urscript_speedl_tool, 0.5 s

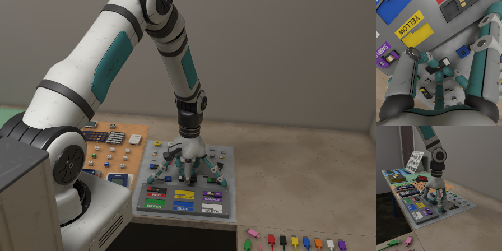R 33 813 1006, -1 99 -11, 2 11 99, 16, tips 0 -16 133, 108 -35 134, 9 13 133, -9 13 132, -109 -36 133. Base. Camera 822, 2 53 85, 100 -4 0

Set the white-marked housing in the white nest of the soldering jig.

speedl(in_tool([-0.015, -0.029, -0.026, -0.03, 0.00, 0.02]), a=5)
rq_move(233)
set_thumb([0.000, 0.000, 0.000])
set_index([0.000, 0.000, 0.000])
set_middle([0.000, 0.000, 0.000])
set_ring([0.000, 0.000, 0.000])
set_little([0.000, 0.000, 0.000])
set_base([0.000, 0.000, 0.000])
